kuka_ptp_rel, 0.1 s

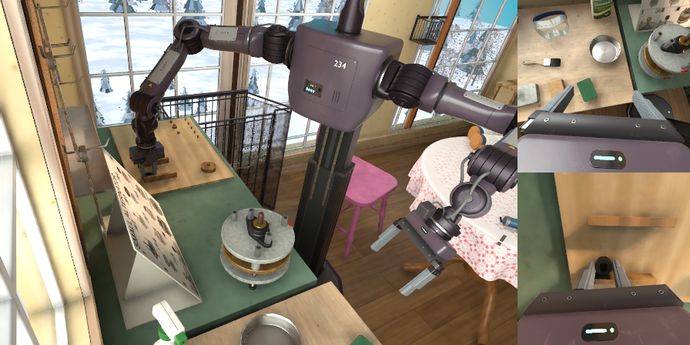R joints 85 68 -123 80 -53 4 33, 429 -479 26, 0 0 -100, -94 33 0, 31. L joints 131 93 -131 106 -59 12 67, 492 392 259, 44 -36 -83, -64 -77 0, 110. Torso joints 864. Base. Camera 1116 415 836, -70 -43 -57, -59 80 11

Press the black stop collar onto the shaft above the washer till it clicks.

R: GRIP(0.0)
